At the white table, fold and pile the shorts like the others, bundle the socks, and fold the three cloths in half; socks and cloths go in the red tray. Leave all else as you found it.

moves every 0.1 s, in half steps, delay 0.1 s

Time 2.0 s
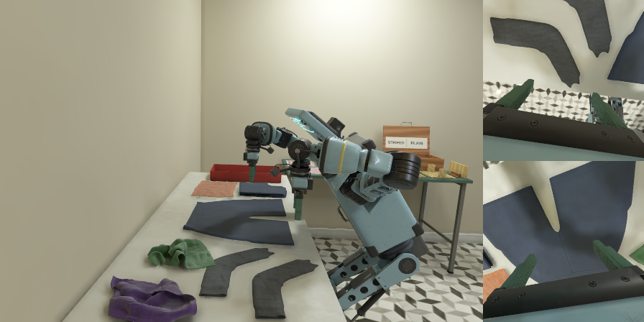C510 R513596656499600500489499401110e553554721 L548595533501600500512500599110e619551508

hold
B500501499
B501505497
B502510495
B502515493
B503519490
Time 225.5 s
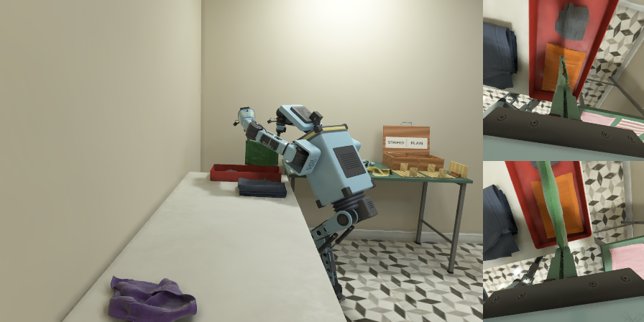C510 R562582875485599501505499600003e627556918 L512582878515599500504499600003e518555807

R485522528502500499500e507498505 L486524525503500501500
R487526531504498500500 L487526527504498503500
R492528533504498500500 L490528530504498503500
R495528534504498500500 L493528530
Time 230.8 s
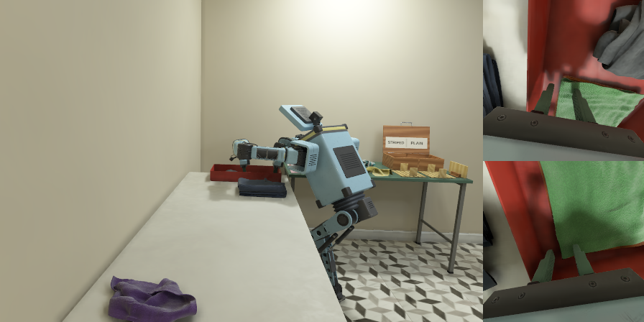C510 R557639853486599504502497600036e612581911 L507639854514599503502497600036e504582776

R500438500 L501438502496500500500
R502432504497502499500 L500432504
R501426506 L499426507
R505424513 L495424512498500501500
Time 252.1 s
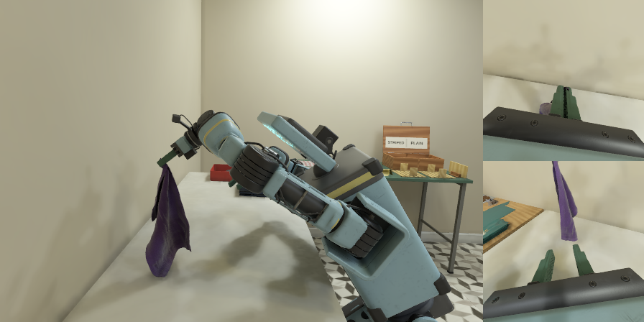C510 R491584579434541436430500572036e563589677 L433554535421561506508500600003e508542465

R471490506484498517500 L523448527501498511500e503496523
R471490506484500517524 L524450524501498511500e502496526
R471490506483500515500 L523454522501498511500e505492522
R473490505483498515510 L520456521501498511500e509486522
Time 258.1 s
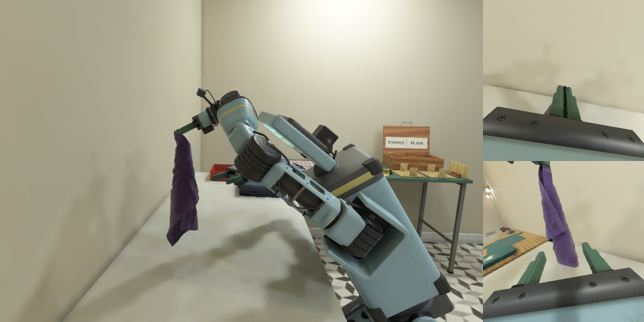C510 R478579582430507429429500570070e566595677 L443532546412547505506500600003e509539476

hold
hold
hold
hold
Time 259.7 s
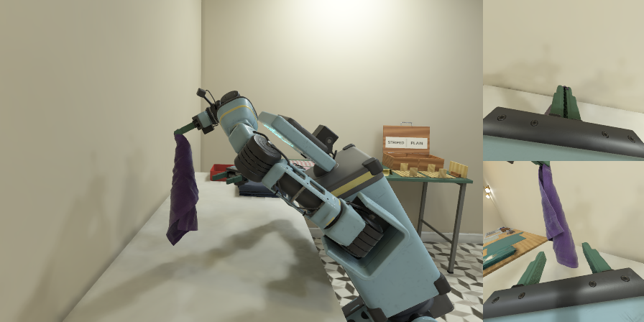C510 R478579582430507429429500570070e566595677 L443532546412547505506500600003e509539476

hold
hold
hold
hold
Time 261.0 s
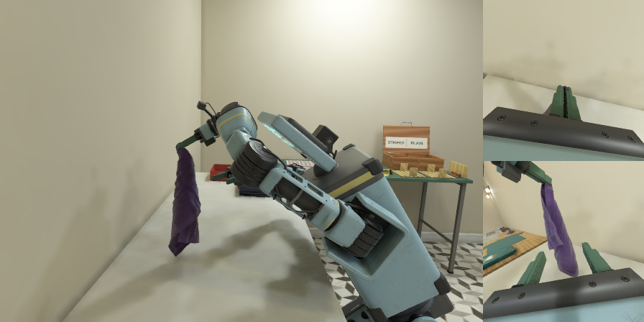C510 R478579582430507429429500570070e566595677 L446544545415552500500500600003e507543474

L520538485501494493500
L523538484500494491500
L530538480501494488500
L535538475501492488500
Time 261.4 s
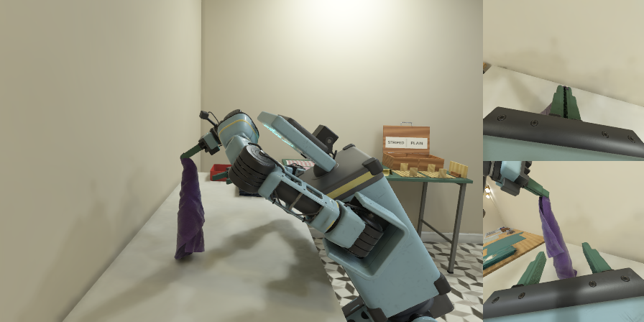C510 R478579582430507429429500570070e566595677 L450553541418557497496500600003e506545471

L539538471501492488500
L543538469501494488500
L544538468501494488500
L543536469501492488500
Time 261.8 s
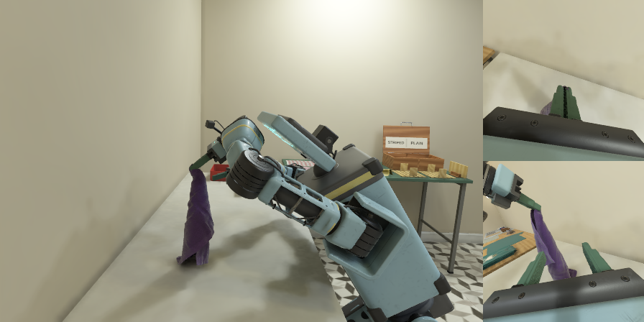C510 R478579582430507429429500570070e566595677 L459561535423564494492500600003e505547466

L539536471501492488500e502502474
L537536472501494488500e509492473
L537534472503494487500e507496474
L536532475503494487500e503504476
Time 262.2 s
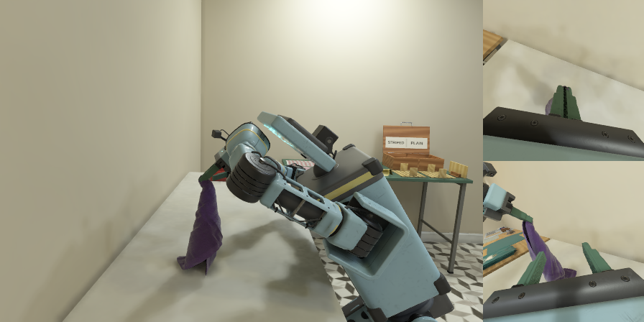C510 R478580582430507429429500570070e566595677 L468569528429570491487500599003e505548460

L533530476501494488500e506498477
L531528477502494490500e510490477
L529524478502494490500e509494478
L527524479502496490500e503502480
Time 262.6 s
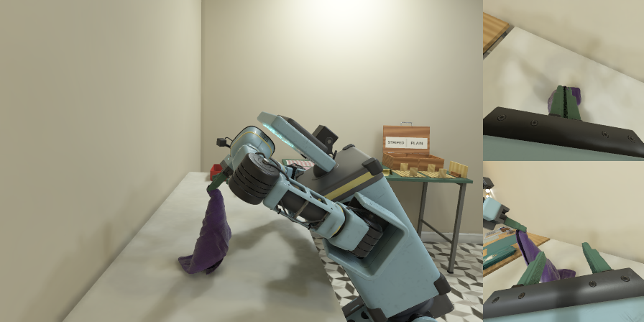C510 R478579582430507429429500570070e566595677 L475576523435575489482499598003e507547454

L525522478500496491500
L524520481501496493500
L525520483501496493500
L521518485501496493500
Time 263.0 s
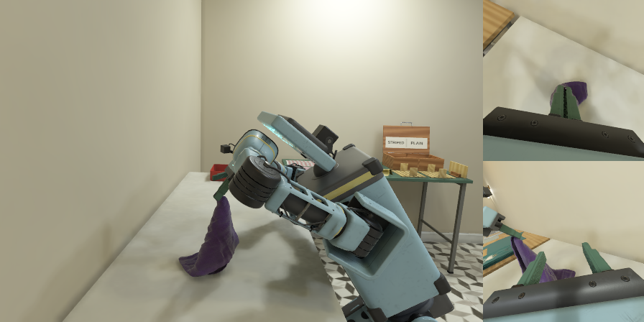C510 R478580582430507429429500570070e566595677 L481581519440579488480500598003e507548450

L512510489
hold
hold
hold
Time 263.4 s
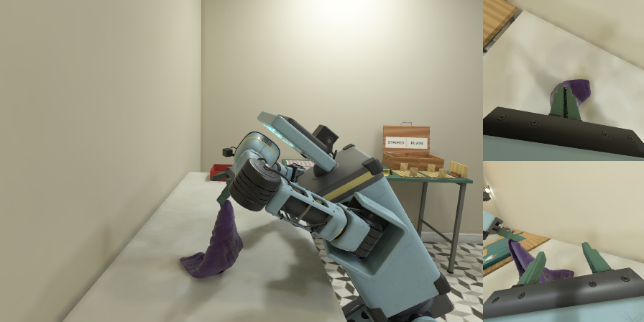C510 R478580582430507429429500570070e566595677 L483583517443581487479500598003e507549448

hold
hold
hold
hold
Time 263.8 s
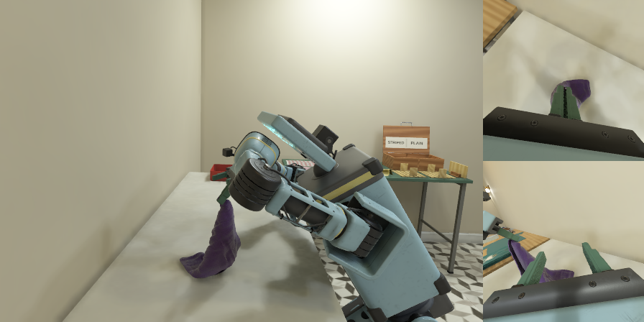C510 R478579582430507429429500570070e566595677 L483582517443581487479500598003e507549448

hold
hold
hold
hold
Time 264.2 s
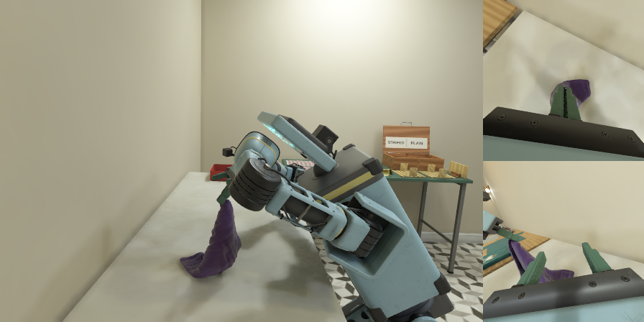C510 R478579582430507429429500570070e566595677 L483582517442581487479500598003e507549448

hold
hold
hold
R508512489506498495500
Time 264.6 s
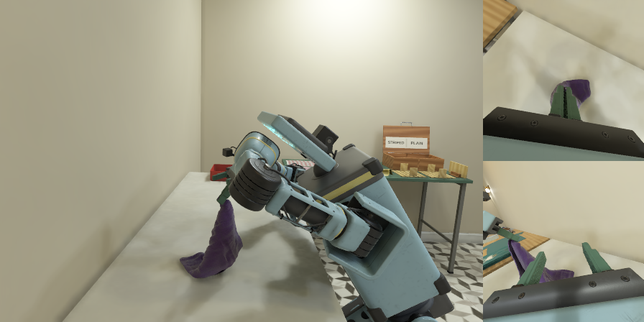C510 R478579582430507429429500570070e566595677 L483582517442581487479500598003e507549448

R514526479511494490491
R517534471514492488500
R518538468516492487482
R520540465517492485500e474496493
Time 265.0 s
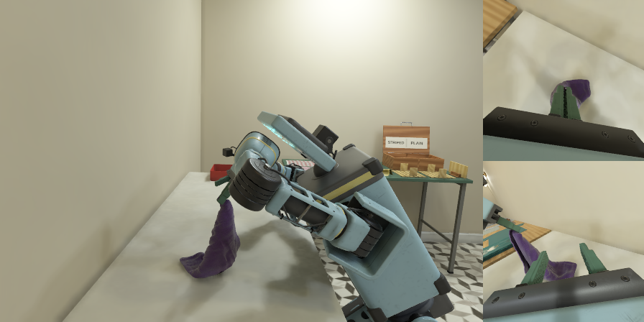C510 R481585577434518427426499567055e564595676 L483582517442581487479500598003e507549448

R523544461519490484500
R523546457520488483500 L500500500
R524550454522486482500
R525552451523484484500
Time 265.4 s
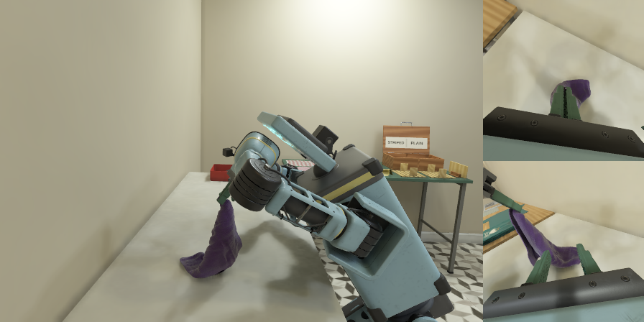C510 R486595569443536426421500561050e557595674 L483582517442581487479500598003e507549448

R524548450522484486500
R522546451522484486500
R518544452520484487500
R516540456519486488500e449494466
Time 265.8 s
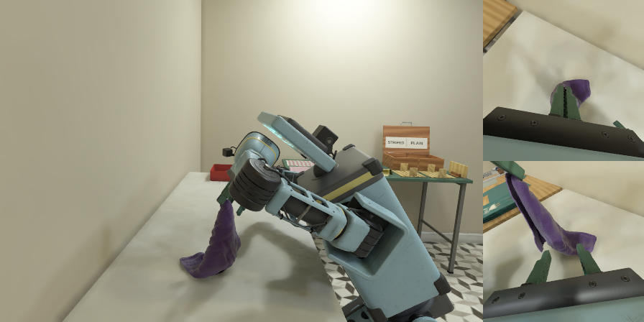C510 R491606558457554428414499551050e545596667 L483583517442581487479500598003e507549448

R516534460518488491500
R514528466514490493500
R511526469512492492500
R506516481506494495500
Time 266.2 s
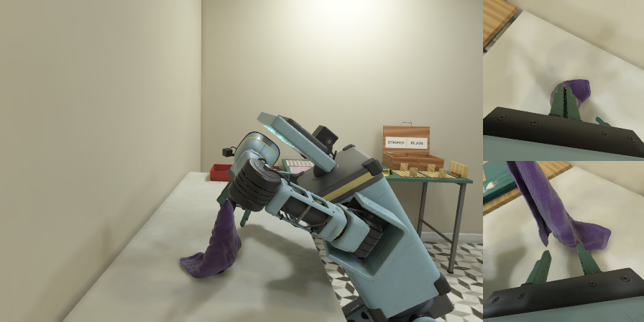C510 R494613549467565431410500543050e534596660 L483583517442581487479500598003e507550448

hold
hold
hold
R500500500
hold
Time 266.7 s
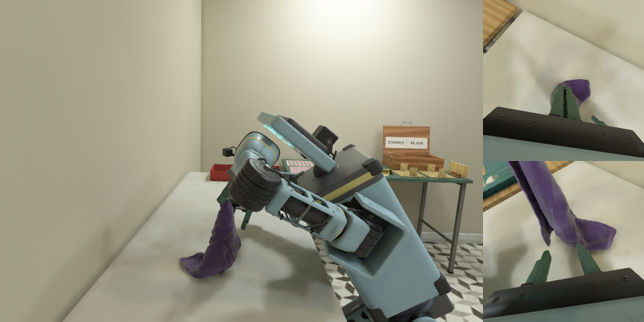C510 R494614548470567432409501541050e532596657 L483583517442581487479500598003e507550448

R501502497
R505508488500496500500
R510516477500490500488
R513522469500488500500
R516524465500486500500
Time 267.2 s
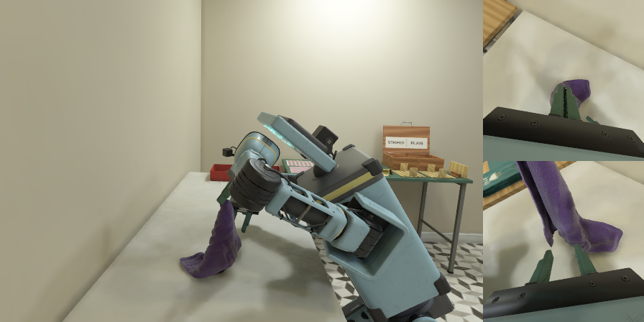C510 R496617544473567431407501537038e530597656 L483583517442581487479500598003e507550448

R517526464500484500500
R516524465500486500500
R515520468500488500500
R512516476500490500500
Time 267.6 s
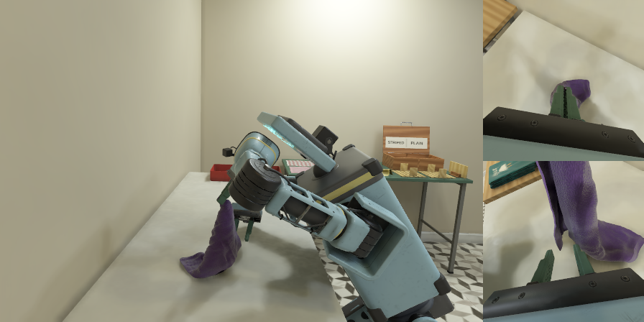C510 R499622536480567428404500527038e526601650 L483583517442581487479500598003e507550448

R507510487
hold
hold
R498500501500500500494
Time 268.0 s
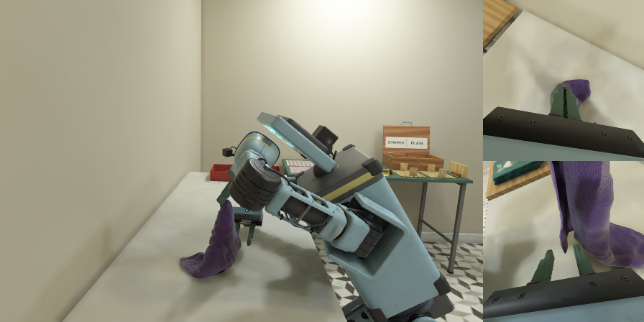C510 R501624534483567428403500524038e525603648 L483583517442581487479500598003e507550448

R497500495
R496500488
R495500482500502500500
R496500479500504500500e486494482
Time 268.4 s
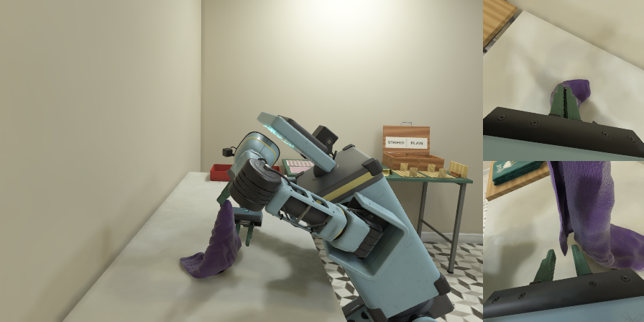C510 R500624532483567428403500524032e524603647 L483583517442581487479500598003e507550448

R496502479
R495506482500502500500
R496508484500502500500
R498508487
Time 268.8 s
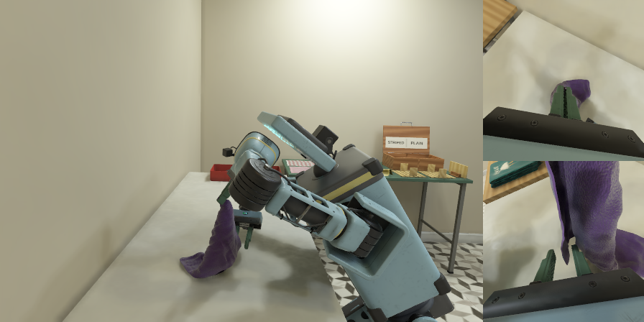C510 R499625528481567428403501526032e521602643 L483583517442581487479500598003e507549448

R501506493500502500500
R499502498
hold
hold
R498500501500500500490
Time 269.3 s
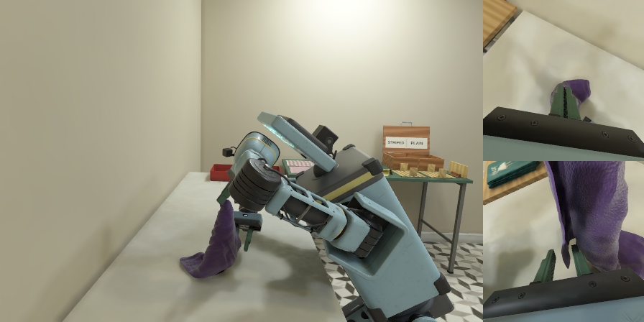C510 R499626527480567428404500527032e520603641 L483583517442581487479500598003e507549448

R496500502500500500482
hold
R497500499
R497500499500500500493
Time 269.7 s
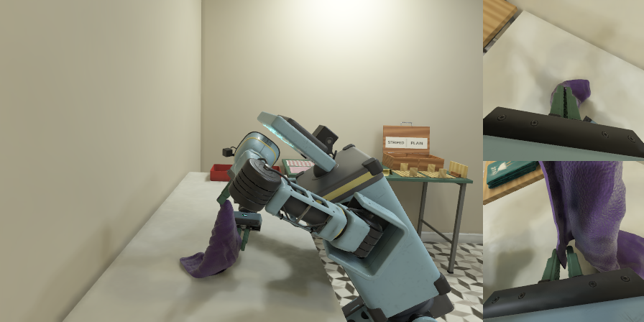C510 R498626527480567428404500527014e520603641 L483583517442581487479500598003e507549448

R500500500500500500493
R500500500500500500495
hold
R500500500
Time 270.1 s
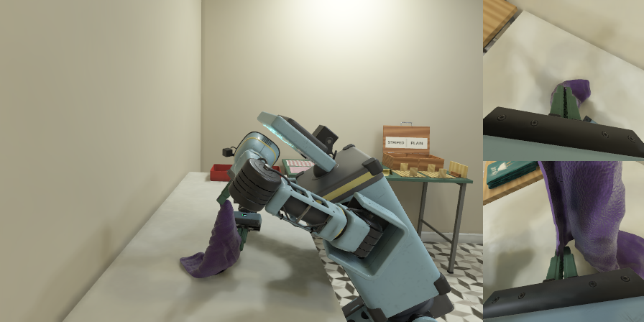C510 R498626527480567428404500527002e520603641 L483583517442581487479500598003e507549448

hold
hold
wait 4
R495490512504498500500 L495498496503494496500
R490480523506498499500 L491494491504488491500
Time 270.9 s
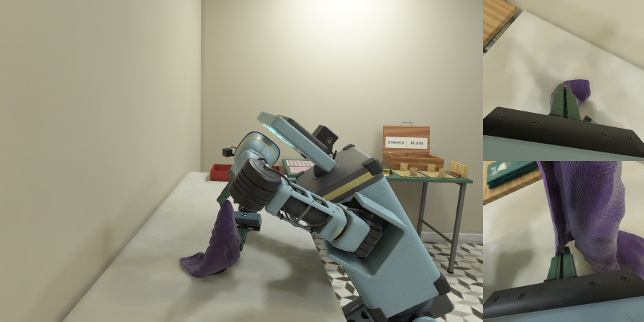C510 R498626527481567429404501527002e520603641 L483583517443581487478500598003e507549448

R487478527508498498500 L490494489504484491500e504492500
R489478526508498498500 L489494492504484491500e509484500
R489476526508498498500 L489492492504484491500e511482499
R487476527508498498500 L488492490504484491500e507488501
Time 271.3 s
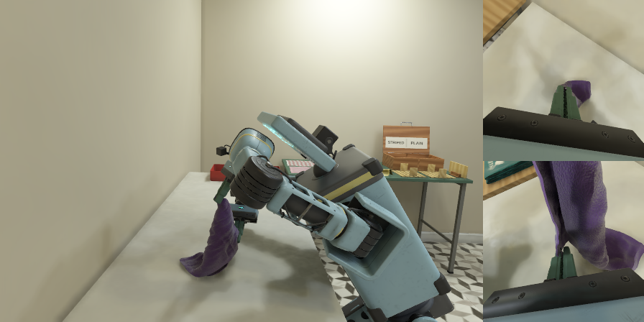C510 R495621533482571432403500525002e521598643 L480581515451585484467499594003e508548448

R485474528510498497500 L488492490503484489500e502494504
R484474526510498497500 L486492491505484488500
R482472527510498497500 L486492491505482488500
R482472527510498497500 L486494491505480488500
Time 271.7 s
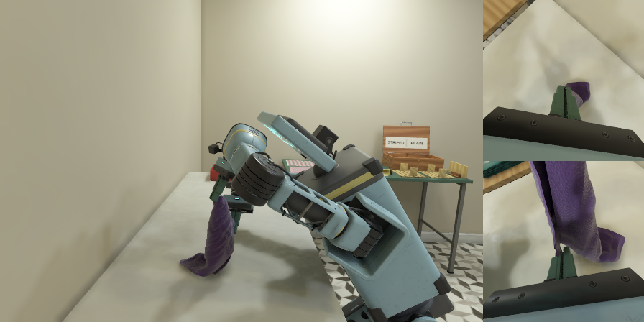C510 R492615539485576437403500524002e521593645 L478579513460590482456499590003e509546448

R481470528513496498500 L486494494505480488500
R478468527513496498500 L486492494505480488500
R476466524513498503500 L482492496510480493500
R475466522515498508500 L481492498517480498500
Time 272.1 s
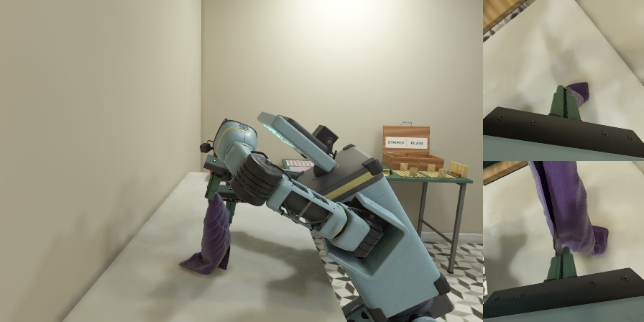C510 R488608545487582444402500522002e521587645 L474578511471594481443499582003e508547450

R473464523517498511500 L479492499521480501500
R473462521517500511500 L479492499521480502500
R469460523518500513500 L478494500521480502500
R470462520518498513500e500456487 L476494501522480504500
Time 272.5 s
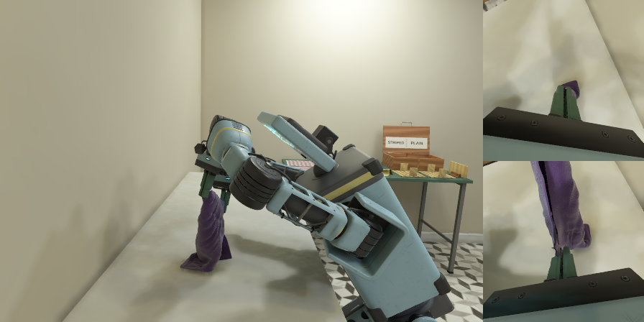C510 R482600550481587454403489520002e520579642 L470576511473596491431487571003e508549448

R468460521518498513500 L474492502522480504500
R468458521519500515500 L474492502521480502500
R465458520519500515500 L473492505523478502500
R463460519520498512500 L473490505524478503500
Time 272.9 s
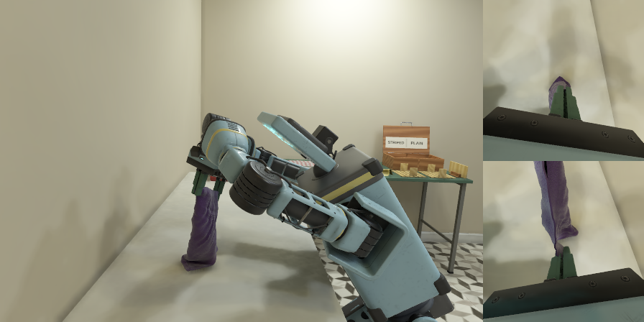C510 R475591554472590467404476517002e519570639 L464574512472596503421475556003e508551446

R461458520520498512500 L471488506522480504500
R461458520517500516500 L468488508521482505500
R458458519513500520500 L464486509518484513500
R455458518508500525500 L462482508515488520500
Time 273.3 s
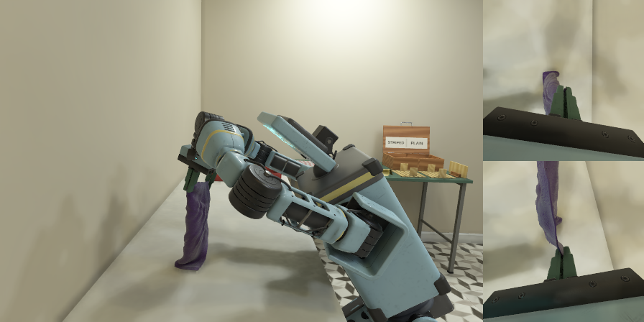C510 R466581559463590479407465512002e519563634 L458572513468594514415465539003e507552444

R454456519507502526500 L459478508512490523500
R452458520506502524500 L459478508512490523500
R451460518506502524500 L458476510512492523500
R452460516505500522500 L458476510509492522500
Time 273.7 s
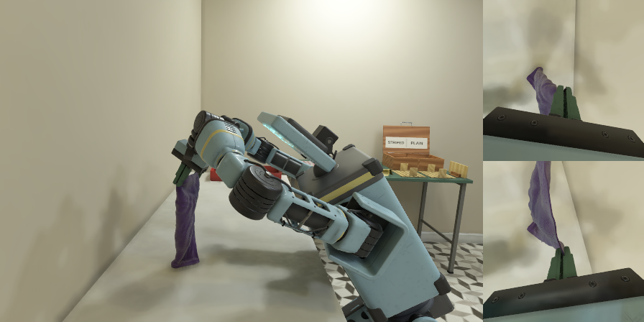C510 R456572563447583484415448511002e520559633 L449567516451585520420448528003e507553443

R454462515507500521500 L458476510508492520500
R455464517507502521500 L458474510510492520500
R456466516504502521500 L460474509509492518500
R455466514503500519500 L461474511507492519500
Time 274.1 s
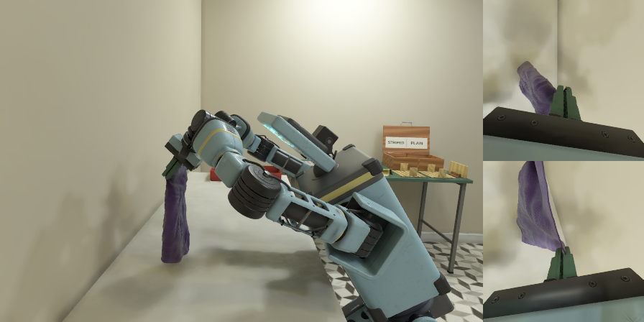C510 R446564566434574488425435509002e520556632 L440561518438576522427435519003e507553445

R455468514505500518500 L463474510507494519500
R458468515505500518500 L463474510509494518500
R460470514505502518500 L464476509508494516500
R461470511504502516500 L465476511506494515500
